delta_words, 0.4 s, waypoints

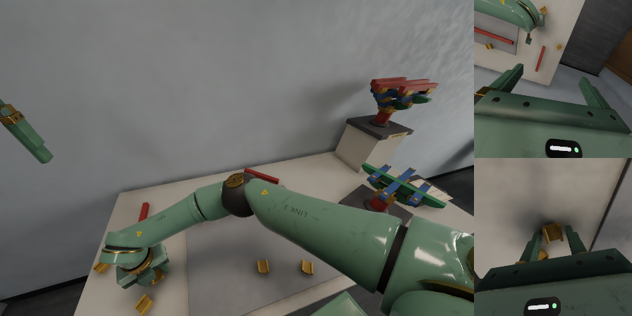R -248 580 161, 1 100 1, 83 -2 56, 48. L -390 163 194, 0 100 0, -92 0 -39, 110. Base. Head -23 38. Camera 603, 0 62 79, 100 0 0

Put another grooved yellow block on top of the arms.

R down 7 tipaway 0 L right 0
